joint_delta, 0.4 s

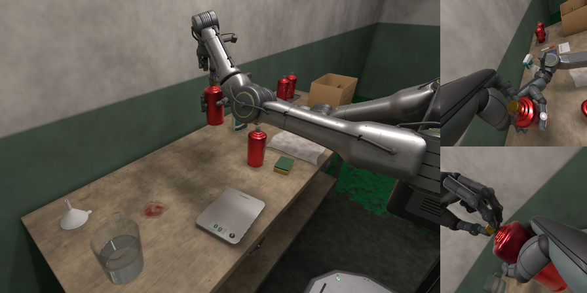R joints 61 5 48 91 -59 19, 832 87 287, -32 95 -1, 95 32 0, 45, tips 20 22 146, 25 90 148, 5 78 149, -15 83 144, -33 101 130. L joints 86 13 48 41 -97 -25, 844 54 371, 0 0 -100, -62 78 0, 20, tips 10 -35 147, 28 -70 149, 8 -75 150, -12 -51 66, -26 -50 61. Torso joints 727. Camera 163 801 677, 56 -64 -53, -76 -65 0

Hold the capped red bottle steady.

R413461692284625692485t501531494i500483498m500486495r500494498l500498501 L469436641197433886485t515465487i497518493m498521490r500500500l501501501
